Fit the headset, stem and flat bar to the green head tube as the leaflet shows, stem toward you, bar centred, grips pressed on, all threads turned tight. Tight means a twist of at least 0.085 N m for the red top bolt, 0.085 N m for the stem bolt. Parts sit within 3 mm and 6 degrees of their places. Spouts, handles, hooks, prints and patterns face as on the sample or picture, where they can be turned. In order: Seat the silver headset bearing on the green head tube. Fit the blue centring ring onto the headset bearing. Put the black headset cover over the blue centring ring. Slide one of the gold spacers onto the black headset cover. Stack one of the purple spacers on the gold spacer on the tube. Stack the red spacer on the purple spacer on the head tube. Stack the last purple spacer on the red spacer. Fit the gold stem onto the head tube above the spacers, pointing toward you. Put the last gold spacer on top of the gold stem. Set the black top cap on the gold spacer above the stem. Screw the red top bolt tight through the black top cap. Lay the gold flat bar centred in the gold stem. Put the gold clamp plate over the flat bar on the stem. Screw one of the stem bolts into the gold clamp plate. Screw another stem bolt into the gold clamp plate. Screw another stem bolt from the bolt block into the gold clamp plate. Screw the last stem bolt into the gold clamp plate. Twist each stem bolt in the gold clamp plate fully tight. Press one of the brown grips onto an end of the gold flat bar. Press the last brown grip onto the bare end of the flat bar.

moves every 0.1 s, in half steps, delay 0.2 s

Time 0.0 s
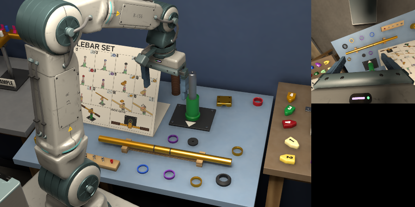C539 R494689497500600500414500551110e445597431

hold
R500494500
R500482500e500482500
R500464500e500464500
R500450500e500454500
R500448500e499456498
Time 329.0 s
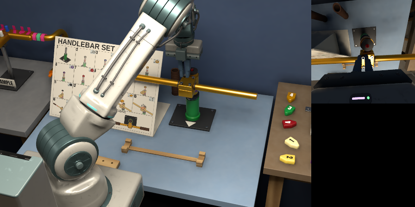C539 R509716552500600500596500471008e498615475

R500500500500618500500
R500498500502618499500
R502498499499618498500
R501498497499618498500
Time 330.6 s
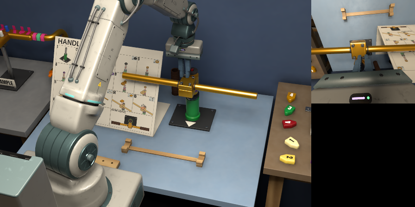C539 R509716552500600501412499547008e470608489

R499498498498618501500
R499498498498620501500
R499498498500620500500
R499498498500618500500
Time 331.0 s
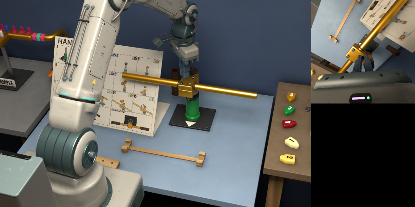C539 R509716552499600500477500597008e464609493

R499498498500618500500
R499498498500618500500
R499498498500618500500
R499498498498620501500
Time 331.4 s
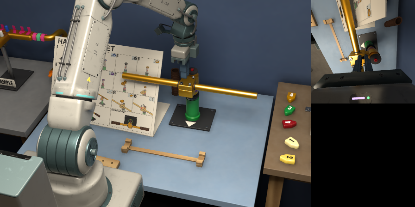C539 R509716552500600501558500581008e457611497

R499498498498620501500
R499498498500618500500
R499498498500618500500
R499498498500618500500
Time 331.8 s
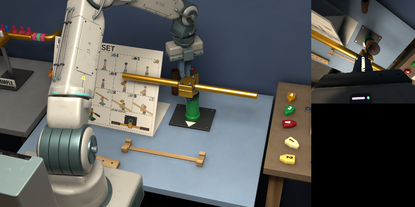C539 R509716552500600500600500510008e451614501

R497498499498618501500
R497498499500586500500
R499498498499540498500
hold
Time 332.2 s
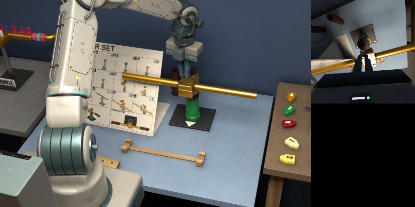C539 R509716552500600500580501440008e446617505

hold
R499498498498498501510
R499498498498498501509
hold
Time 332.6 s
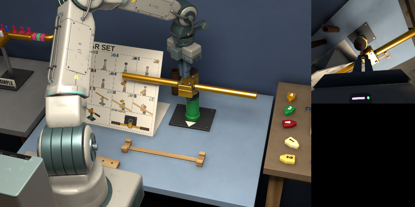C539 R509716552500600500568500427008e445618506

R499498498500500500500
hold
hold
R499498498500498500500
R500500500500466500500
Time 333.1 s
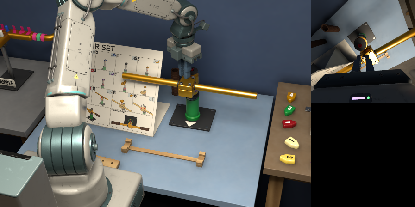C539 R509716552500600500569500427017e445618506

R500498500500420500500
R500496500500390500500
R500496500500382500500
R500498500500382500500
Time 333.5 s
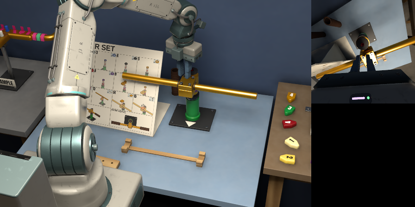C539 R509716551500600500590500457017e448615503

R503498501500382500500
R502500499500382500500
R500500500500380500500
R500500500500380500500
